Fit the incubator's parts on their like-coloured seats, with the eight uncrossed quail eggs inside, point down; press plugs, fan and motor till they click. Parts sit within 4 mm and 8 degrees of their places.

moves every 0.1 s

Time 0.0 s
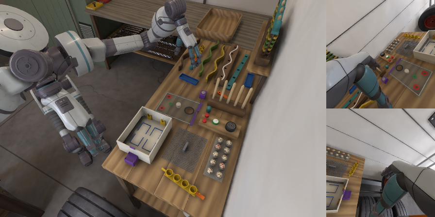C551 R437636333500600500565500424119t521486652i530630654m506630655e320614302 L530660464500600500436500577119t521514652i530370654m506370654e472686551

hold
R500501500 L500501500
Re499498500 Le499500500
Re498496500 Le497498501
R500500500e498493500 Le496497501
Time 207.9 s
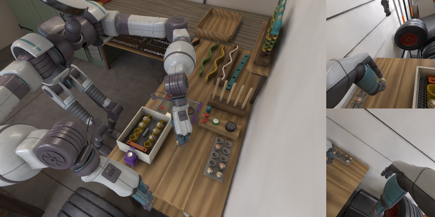C551 R471651293499600500590501455119t521486652i530630654m506630655e338629310 L513686355501600493470507595006t521460653i524422655m509446581e518637498

L447496527499500501500e504496521
L448496527499500500500e503496519
L448498528499500500500e502498516
L447499527499501500500e502499514
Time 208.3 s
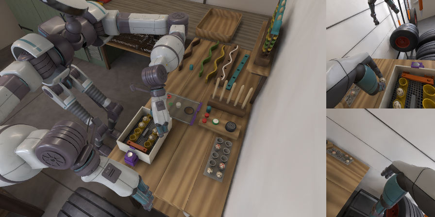C551 R471651293499600500590501455119t521486652i530630654m506630655e338629310 L492685366501599490469510595006t521460653i524422655m509446581e520636506

L447502527499501500500e502502512
L448507527e501505507
L453511524499500500500e500508503
L459515521499500500500e500511501
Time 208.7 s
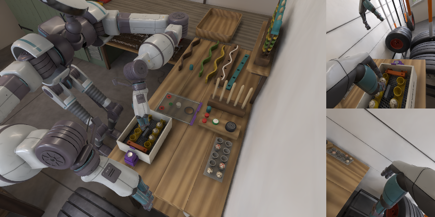C551 R471651293499600500590501455119t521486652i530630654m506630655e338629310 L471688377502599487470513595006t521460653i524422655m509446581e520638510

L471518514499500500500e500513499
L484515507
L494512502
L498507500
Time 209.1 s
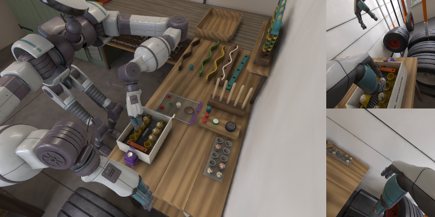C551 R471651293499600500590501455119t521486652i530630654m506630655e338629310 L465693380502599487470513594006t521460653i524422655m509446581e520642510

L500503500
hold
hold
L500500500
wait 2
L500504500499500499500
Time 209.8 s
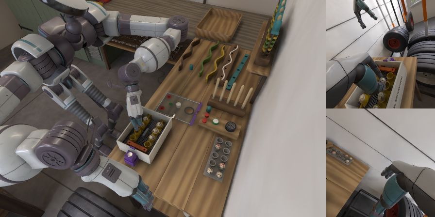C551 R471651293499600500590501455119t521486652i530630654m506630655e338629310 L465694380502599487470513594006t521460653i524422655m509446581e520643510

L500507500
L500509501
L500508500
L500509500
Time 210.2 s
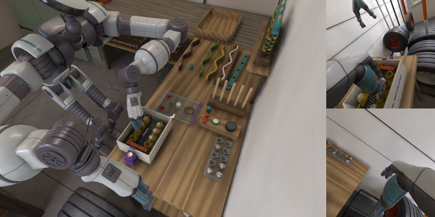C551 R471651293499600500590501455119t521486652i530630654m506630655e338629310 L465698380503599486470514594006t521460653i524422655m509446581e520646510

L500509500
L500509500
L500509500t501496499i500505499m500499500e500503501
Lt500499500i500502500m500499500
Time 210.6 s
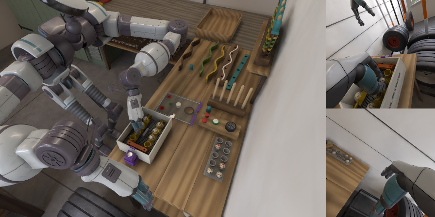C551 R471651293499600500590501455119t521486652i530630654m506630655e338629310 L465701380503599486470514594006t521460653i523422655m509445581e520648510

Lt500501500i500499500m500501500
L500500500m500501500
Lt500501500i500499500
Lt500501500i500499500
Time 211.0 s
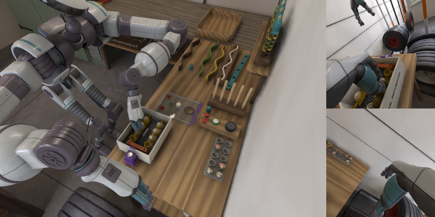C551 R471651293499600500590501455119t521486652i530630654m506630655e338629310 L465701380503599486470514594008t521461653i523420655m509446581e520648510

Lt500503500i500497500
Lt500505500i499496500m500500503
Li499498500m500500506
Lm500500508
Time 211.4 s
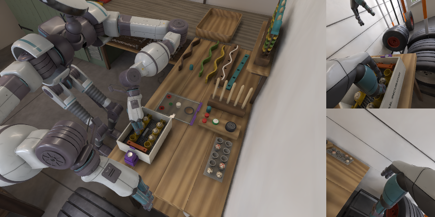C551 R471651293499600500590501455119t521486652i530630654m506630655e338629310 L465701380503599486470514594014t521466653i523417655m509446585e520648510

Lm500500503
Lm500500503
Lm500500503
hold
Lm500500503
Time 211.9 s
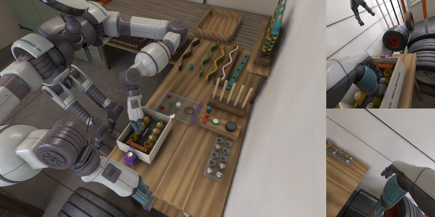C551 R471651293499600500590501455119t521486652i530630654m506630655e338629310 L465701380503599486470514594014t521466653i523417655m509446591e520648510

Lm500499502
hold
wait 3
L501489500
L503479499
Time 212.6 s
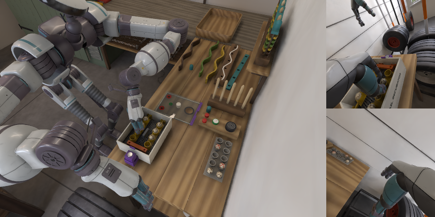C551 R471651293499600500590501455119t521486652i530630654m506630655e338629310 L466699380503599486470514594015t521466653i523417655m509445593e520647510

L513474492t500503500i500498500
L525478485501500500500e501481499
L538484477e500482496
L546489474502500500500e500487495
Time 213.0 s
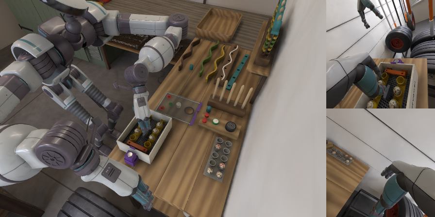C551 R471651293499600500590501455119t521486652i530630654m506630655e338629310 L477690373503599487470513595018t521469653i523415655m509445593e520640509

L549494472502500501500e499493491
L549496472502500500500e498494487
L549498472e498496486
L549499472501499500500e497498482
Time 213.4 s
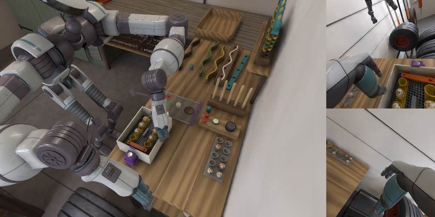C551 R471651293499600500590501455119t521486652i530630654m506630655e338629310 L497689361502600491470510595018t521469653i523415655m509445593e520637504

L549501472502499500500e497500482
L549501472e496501478
L549503472501500500500e495503476
L550503472501500500500e494503474
